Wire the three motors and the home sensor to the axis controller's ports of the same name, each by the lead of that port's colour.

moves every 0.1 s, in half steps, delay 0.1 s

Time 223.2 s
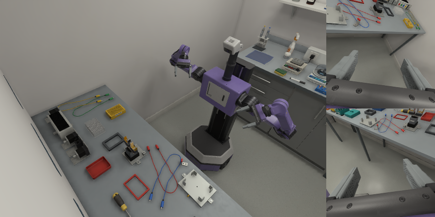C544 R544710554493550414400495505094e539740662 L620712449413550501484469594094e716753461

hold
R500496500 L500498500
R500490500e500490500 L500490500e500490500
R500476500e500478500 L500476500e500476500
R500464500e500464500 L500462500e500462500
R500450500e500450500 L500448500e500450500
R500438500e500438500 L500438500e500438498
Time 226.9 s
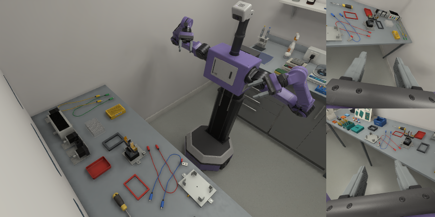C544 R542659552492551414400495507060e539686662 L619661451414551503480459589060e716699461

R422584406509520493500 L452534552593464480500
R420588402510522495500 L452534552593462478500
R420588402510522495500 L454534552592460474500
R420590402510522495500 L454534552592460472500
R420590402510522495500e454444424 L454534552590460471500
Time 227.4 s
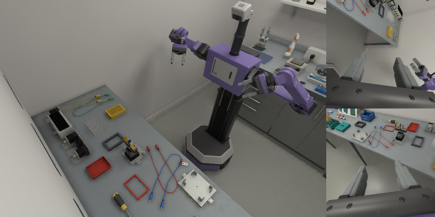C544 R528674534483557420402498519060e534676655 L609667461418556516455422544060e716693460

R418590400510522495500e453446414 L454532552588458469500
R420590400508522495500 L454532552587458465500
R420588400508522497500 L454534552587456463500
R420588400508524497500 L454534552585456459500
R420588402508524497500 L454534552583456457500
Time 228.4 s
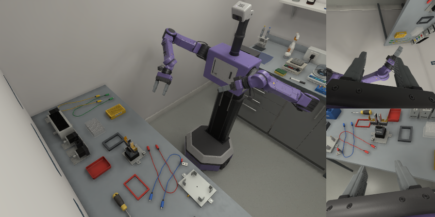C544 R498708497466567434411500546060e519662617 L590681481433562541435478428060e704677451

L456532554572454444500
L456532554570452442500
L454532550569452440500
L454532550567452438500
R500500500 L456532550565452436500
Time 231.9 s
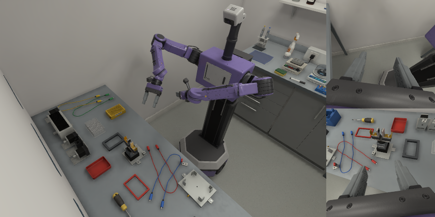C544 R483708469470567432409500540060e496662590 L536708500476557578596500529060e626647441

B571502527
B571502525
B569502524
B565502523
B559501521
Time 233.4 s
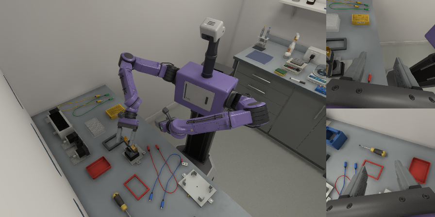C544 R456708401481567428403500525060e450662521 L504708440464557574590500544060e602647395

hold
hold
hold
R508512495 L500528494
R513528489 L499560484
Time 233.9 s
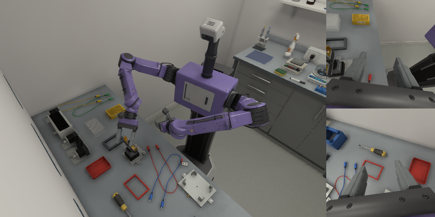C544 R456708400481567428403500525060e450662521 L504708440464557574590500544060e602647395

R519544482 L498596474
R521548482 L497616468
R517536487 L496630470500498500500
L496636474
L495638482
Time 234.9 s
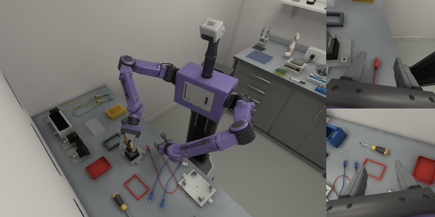C544 R460716397481567428403500525060e450663517 L502749433464557574590500544060e591670389

L498514502
hold
R500500500
hold
L500502502500500500474
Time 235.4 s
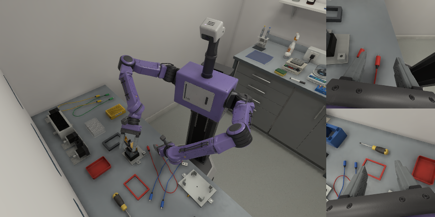C544 R460716397481567428403500525060e450663517 L502754434463557573590500545060e590673388

L495514510
L490528521
L484544527498500500500
L482552530
L484556527
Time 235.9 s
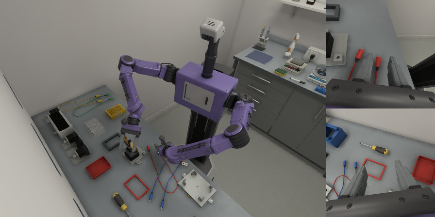C544 R460716397481567428403500525060e450663517 L500758437464557573590500544034e588675389

L488554521
L493548515
L495540508500500500500
L498526506
hold
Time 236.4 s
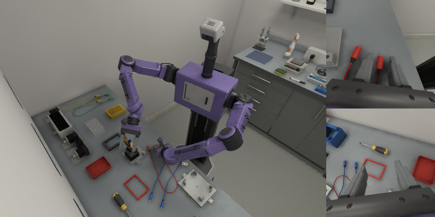C544 R460716397481567428403500525060e450663517 L498767440464558573590500544034e583682391

hold
hold
L500500500500500500466
hold
hold
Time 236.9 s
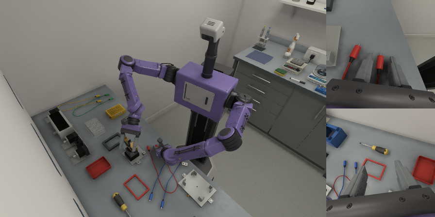C544 R460716397481567428403500525060e450663517 L498768441464558573590500544019e582683391

hold
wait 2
L500468500
L502434498
L505396494
L509374491
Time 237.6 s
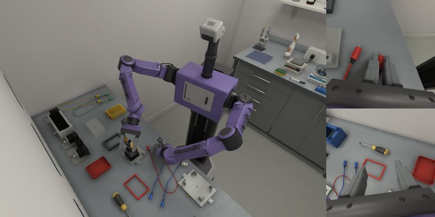C544 R460716397481567428403500525060e450663517 L498765440464558573590500544013e583681391

L517362485
L522360476e558410499
L531362467
R504500496 L539368457
R522504478 L553384441
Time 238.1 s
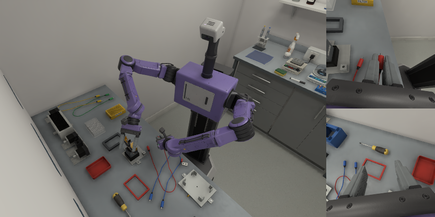C544 R460716397481567428403500525060e450663517 L501740437463558573589501545013e592663390

R543508458 L568402426
R567514434 L581432411
R583520415 L590460398
R595526406 L595492392e589510487
R596532404498498500500 L595518392e581526483
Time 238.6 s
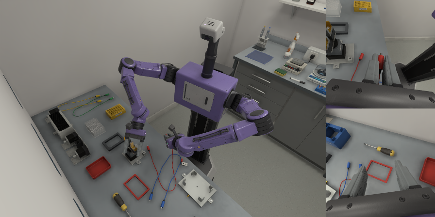C544 R468718389481567428403500525060e453662506 L513722423463558573589501545013e609654390

R595546408 L590548398
R589560412 L585570407
R576582426 L572588422
R563600437 L557592435
R548616452 L537570459
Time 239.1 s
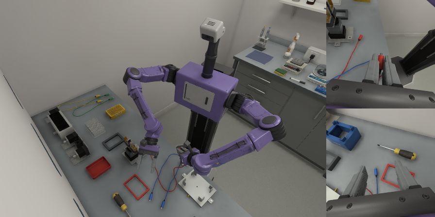C544 R485727372482567428403500524060e463667485 L530730404463557573590500544013e622660387

R535622465 L520542478
R524618478
R515602489
R508570495
hold
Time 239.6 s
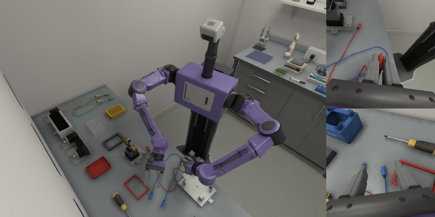C544 R492749364482567428403500524060e469680474 L535739399464558573590500544013e622664385

hold
hold
hold
hold
R493516493500500500474
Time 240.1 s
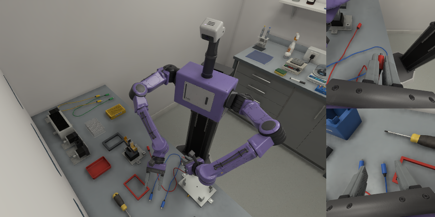C544 R493753364482566428403500524060e470683473 L535739399464558573590500544013e622664385

R491532485
R488550479502502498500
R490556479
R492558481
R493554485
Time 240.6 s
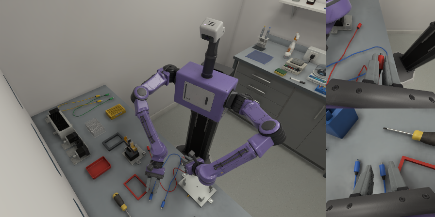C544 R491761361482567428403501525034e472687471 L535739399464558573590500544013e622664385

R495546488
R498538494
R500524496
hold
R500504500
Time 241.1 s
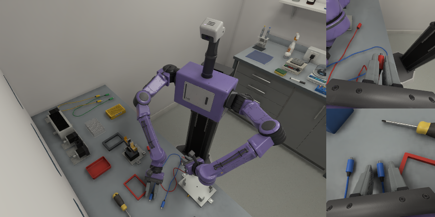C544 R490769359482567428403501525034e475694469 L535739399464558573590500544013e622664385

hold
hold
R500500500500500500466
hold
R500500500
hold
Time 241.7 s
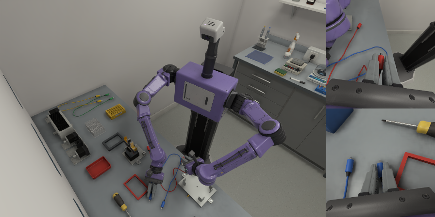C544 R490769359482567428403501525014e476694469 L535739399464558573590500544013e622664385

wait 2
R500468500
R500434502
R496394504500502500500
R495372508500504500500
R491360515500508500500
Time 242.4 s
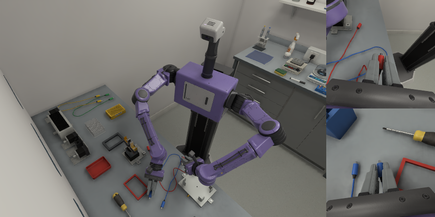C544 R490759359482567428403501525014e474689470 L535739399464558573590500544013e622664385

R490356519500510500500
R484356527502512500500
R479358536502514500500
R468366553502514500500
R458378572500514500500 L494500500500496500500
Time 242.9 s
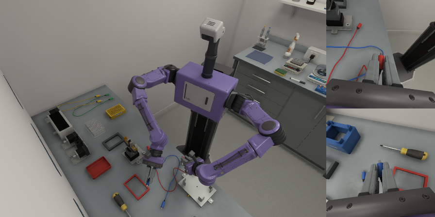C544 R487732364477567430405501532014e469672476 L535739399464558573590500544013e622664385

R447400591500514500500 L468508497496480496500
R436420606500514500500 L435516493491460493500
R429442618502514500500 L409522491489440489500
R424458625502514500500 L395526489487428489500
R424468629502514500500 L390526485489422491500
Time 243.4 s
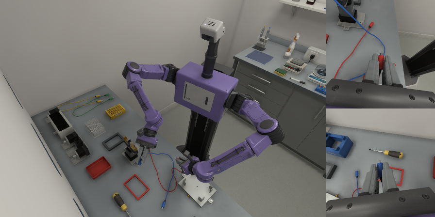C544 R477714382470567432409501540014e461659492 L526741398452562563579499561013e620663386

R424472629500516500500 L390526481492420495500
R424476629500516500500 L392526481494418498500
R426476626500516500500 L392526481496416502500
R429480618500514500500 L394530481496416504500
R440482603500512500500 L398534480499418508500
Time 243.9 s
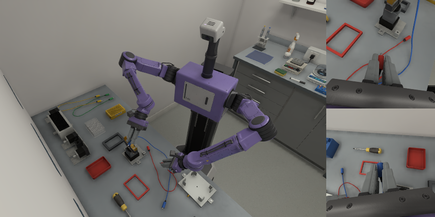C544 R462709406464567435413501549014e453657516 L505746395430565528538500593013e611659387

R458490574 L404542480499418512500e441568489
L412554481501422516500e441594487
L424572484501436516500e443616489
R496500502 L441588487501454514500
L461588493501472510500
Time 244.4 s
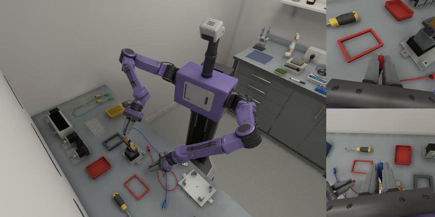C544 R456707417461567436415501553014e451659531 L487756392420560491489501599013e599671386

L480578496
L492554501
hold
hold
hold
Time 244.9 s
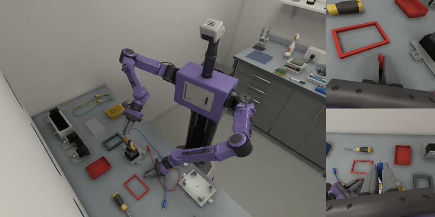C544 R455707417461567436415501553014e451659531 L483768391419557484481500598013e594687386

hold
hold
hold
hold
L502500500500500500523
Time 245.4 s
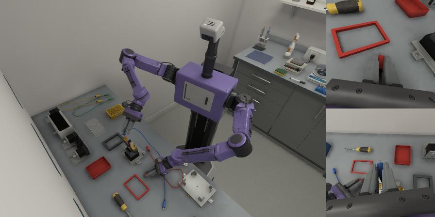C544 R455707417461567436415501553014e451659531 L483768391419557484481500598013e594688386

hold
hold
L500500500
hold
hold
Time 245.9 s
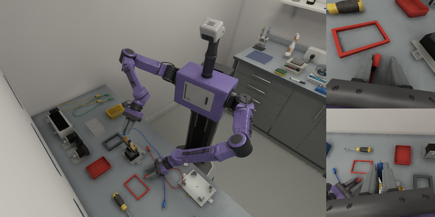C544 R455707417461567437415501553014e451659531 L483768391419557484481500598036e594688386

L500496500
L506478505
L513452509
L519418508502496498500
L520392504502492498500
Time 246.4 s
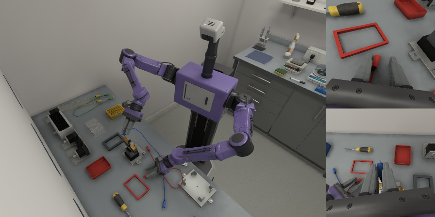C544 R455707417461567437415501553014e451659531 L484764392419557484480500598036e595686385

L522384496503478494500
L521388488505466492524e496370530
L518394480505456490500
L518400474505450488500
L521402468505448490500
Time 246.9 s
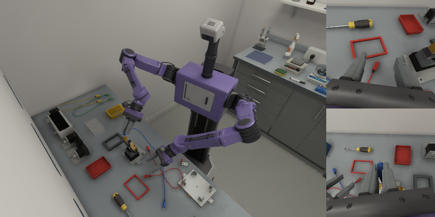C544 R455707417461567437415501553014e451659531 L488743390425560472464498593060e596665388

L525404464503448490500
L530410451503448492500
L533418441502446494500
L540438426502446496500
L545458416500446496500
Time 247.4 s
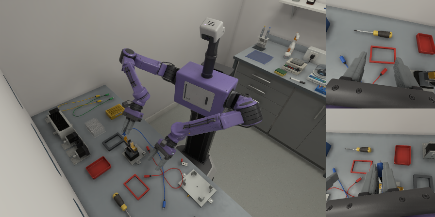C544 R455707417461567436415501553014e451659531 L493726382442565451434499575060e595647397

L551484410498448498500
L551506408496448498500
L549534414494448500500
L544554424494446500500e452522506
L537574439492448503500
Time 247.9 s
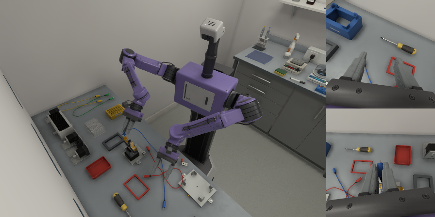C544 R456707417461567437415501553014e451659531 L502725365463565433413500548060e595645399

L532586451490448503500
L527600462488454503500
L523610468490462503500
L516610479492474503500
L511600487
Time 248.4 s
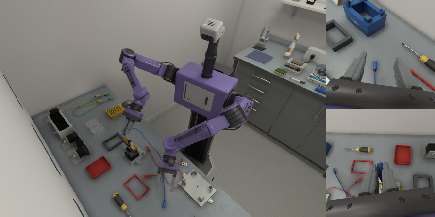C544 R455707417461567437415501553014e451659531 L508743356485560421402501519060e582654400

L505570494
L502540498
hold
hold
hold
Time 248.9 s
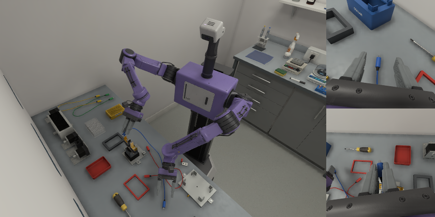C544 R455707417461567436415501553014e451659531 L509754354488559420401500515060e576664399

hold
L499520488500500500474
L498540476500498500500
L498560470
L496568472
L496564478
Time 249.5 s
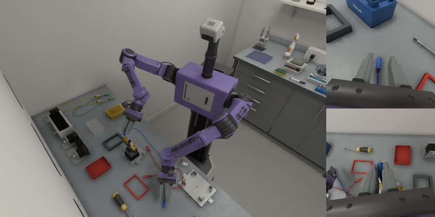C544 R455707417461567436415501553014e451660531 L508760351489559420401500514034e575668398

L499552486
L499534492
hold
hold
hold
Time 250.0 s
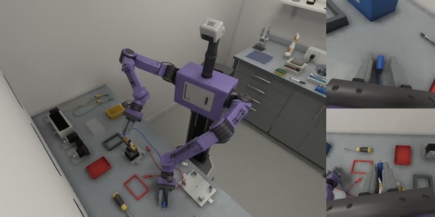C544 R455707417461567436415501553014e451660531 L508768349489559420401500514034e573676398

hold
L500500500500500500466
hold
hold
hold
hold
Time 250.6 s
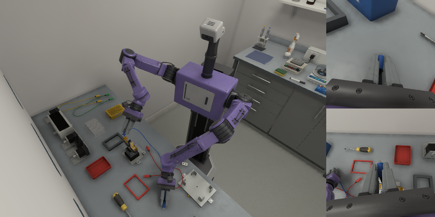C544 R455707417461567436415501553014e451660531 L508768349489559420401500514013e573676398

hold
R494488500500498500500 L500468500e504474502
R488476501502496500500 L502434500e512446503
R482464501502494500500 L502394502
R480460502500492500500 L505372508
R478454500500490500500 L511360515500502500500
R474450500500490500500 L514356521502504500500
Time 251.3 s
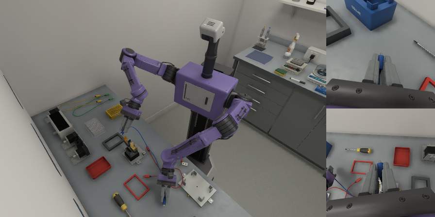C544 R453703417463567436414500550014e451659533 L508756349489559420401500514013e576666398

R472446498500488500500 L520356528500506500500
R472444500500490500500 L525358536500506500500
R472444500500488500500 L532360544500506500500e573400528
R472444500500490502500 L536362549500506500500e577406534
R470442498500488502500 L538364553500506500500e579412538
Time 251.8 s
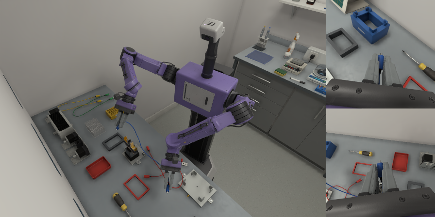C544 R448693417468568434410501544014e451659536 L512729354485559420402500518013e588647401

R470442498500488502500 L539366555500506500500e583422539
R470442498500488500500 L539366555500506500500e586430541
R470444500500490500500 L541368555500506500500e588438543
R470444500498490500500 L541368557500506500500
R472444500498490500500 L541368557500506498500
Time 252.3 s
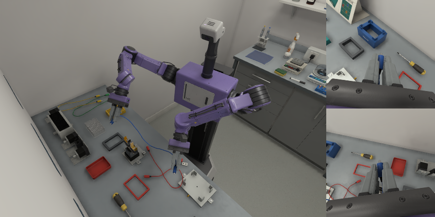C544 R442682417473568432407500537014e452658538 L519703365482559421402499522013e604632408

R474446500498490500500 L541366557500508498500
R474450500500490500500 L541368555e584478525
R476454498500490500500 L538374553502506500500e579496508
R478456498500492500500 L534388547502506500500e566508495
R484470497500494500500 L525422532e544510492
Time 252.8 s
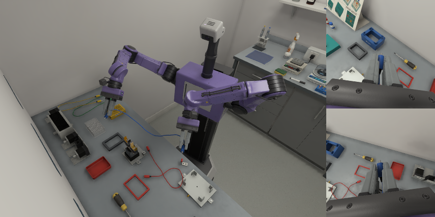C544 R437672417477567429405500531014e452656537 L527678376478559422404500527013e620625415

L513454517500502500500
R496494500
hold
hold
hold
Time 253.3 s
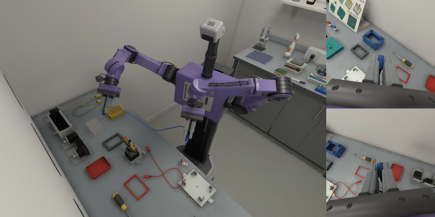C544 R435668417479567429404500528014e453656536 L530668380477559423404500528013e626626414

hold
hold
B499500499
B492500491
B479500476
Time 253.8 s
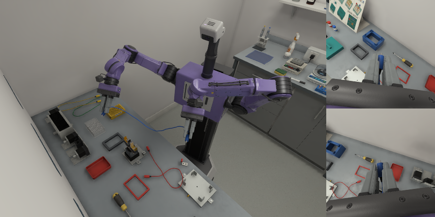C544 R435668417479567429404500528014e453656536 L530668380477559423404500528013e626626414

R503496508 B464501457
L505492516 B451503441
R506490520 B443504431
R503494514 L503494514 B439504429
B440504432
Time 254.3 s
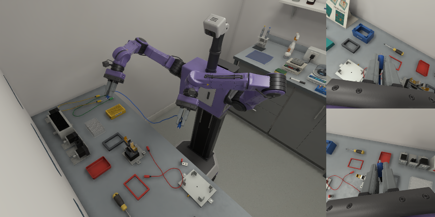C544 R435669455468567433410500543014e471656570 L523668403465559427410500543013e623626422

B445503438
B455502449
L499502492 B468501464
R495502492 B483501480
B495500489
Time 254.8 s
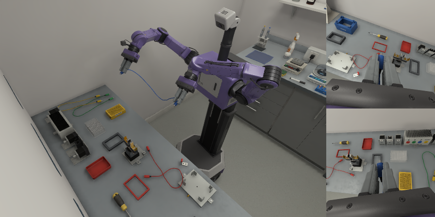C544 R446668505455567440420500560014e504656609 L522667436451558435420500560013e622626434

R491506487502500500500 L493506489 B501500482
B501500465
R500500502 L498500502 B500500447
R505496514 B500500436
B500500429
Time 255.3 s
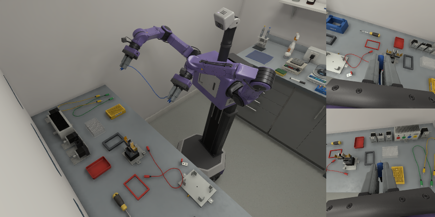C544 R443669519450568446426499568014e512656619 L512668443445559441426500568013e614626433

R500500506 B500500428
L498502496 B500500432
B500500441
R502498498 B500500455
R502498500 L504498500 B500500471
